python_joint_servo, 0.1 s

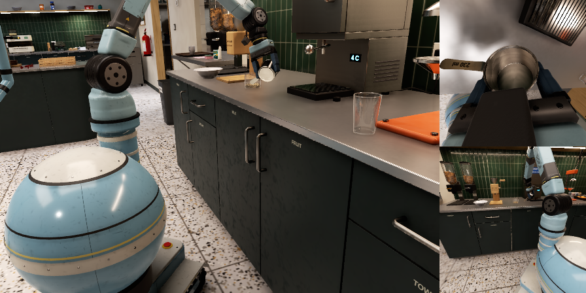R joints 26 27 -22 106 -17 45 -20, 557 -487 958, -22 -31 -92, -19 -92 36, 79. Camera -812 -873 1133, 86 39 -33, 40 -92 -4
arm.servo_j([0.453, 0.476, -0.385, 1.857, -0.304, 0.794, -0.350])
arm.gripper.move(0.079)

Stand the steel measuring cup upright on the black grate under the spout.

arm.servo_j([0.427, 0.448, -0.435, 1.906, -0.321, 0.661, -0.235])
arm.gripper.move(0.070)
